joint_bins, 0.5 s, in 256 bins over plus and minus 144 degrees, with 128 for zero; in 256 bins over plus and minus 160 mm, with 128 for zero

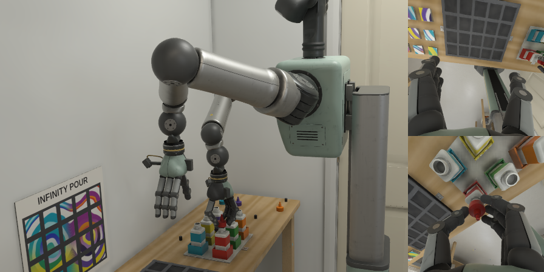R joints 86 11 -116 110 -67 -11 -44, 371 -24 957, -2 -2 -100, -62 -78 2, 27, tips 0 -21 144, 23 17 145, 0 24 147, -23 17 145. L joints 126 55 -132 134 -69 7 -107, 392 275 1125, 0 0 -100, 0 -100 0, 126, tips 0 76 145, 23 -74 147, 0 -74 147, -23 -74 147. Torso joints 906. Base. Camera -158 1394 1575, 37 -91 -20, -93 -37 -4

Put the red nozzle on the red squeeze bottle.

127 128 128 127 128 128 127 26 128 128 128 128 127 128 128 128 128 128 128 128 128 128 128 128 128 128 128 255 128 128 128 128 128 128 128 128 128 128 128 128 128 128 128 128
